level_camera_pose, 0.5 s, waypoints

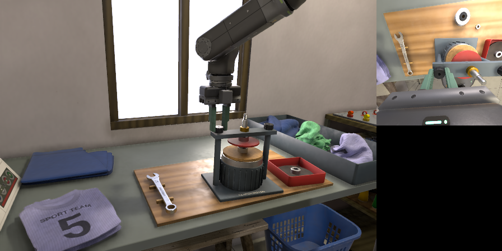R 94 212 732, 1 100 0, 94 -1 34, 28. Base. Camera 423, 0 28 96, 100 -2 0
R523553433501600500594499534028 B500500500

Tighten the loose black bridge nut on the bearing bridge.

R523553433500600500574500432001
